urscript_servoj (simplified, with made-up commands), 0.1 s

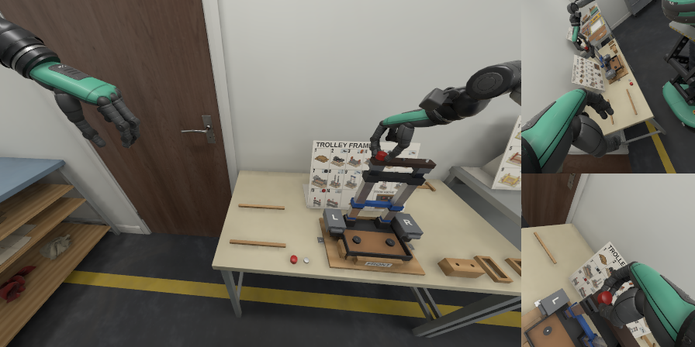R joints 91 66 -73 96 88 -69 6, 547 -287 1122, -1 0 -100, 91 41 -1, 17, tips 14 32 124, 24 63 125, 6 64 125, -10 40 61, -20 39 55. L joints 71 69 -31 93 117 -106 -47, 408 334 1212, 0 0 -100, -17 99 0, 38, tips 15 -20 125, 24 -73 125, 7 -74 126, -10 -40 66, -21 -39 60. Torso joints 307. Base. Head 5 35. Camera 116 7 1375, 78 7 -62, 9 -100 -1
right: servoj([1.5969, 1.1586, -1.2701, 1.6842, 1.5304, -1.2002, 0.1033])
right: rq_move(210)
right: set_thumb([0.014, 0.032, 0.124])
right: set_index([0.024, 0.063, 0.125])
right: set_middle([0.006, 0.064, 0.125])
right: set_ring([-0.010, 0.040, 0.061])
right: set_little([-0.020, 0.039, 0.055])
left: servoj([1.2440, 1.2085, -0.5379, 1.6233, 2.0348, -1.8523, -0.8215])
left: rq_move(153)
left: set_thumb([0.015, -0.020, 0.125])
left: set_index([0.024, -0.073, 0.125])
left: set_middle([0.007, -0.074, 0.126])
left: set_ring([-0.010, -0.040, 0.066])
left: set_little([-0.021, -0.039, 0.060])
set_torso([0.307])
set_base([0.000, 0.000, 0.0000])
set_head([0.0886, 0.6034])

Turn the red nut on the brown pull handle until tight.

right: servoj([1.6400, 1.1232, -1.3210, 1.8107, 1.1848, -1.3549, 0.7934])
right: rq_move(250)
right: set_thumb([0.016, 0.040, 0.121])
right: set_index([0.023, 0.059, 0.124])
right: set_middle([0.006, 0.059, 0.123])
right: set_ring([-0.010, 0.040, 0.060])
right: set_little([-0.020, 0.039, 0.054])
left: servoj([1.2436, 1.2085, -0.5385, 1.6240, 2.0341, -1.8515, -0.8215])
left: set_ring([-0.010, -0.040, 0.065])
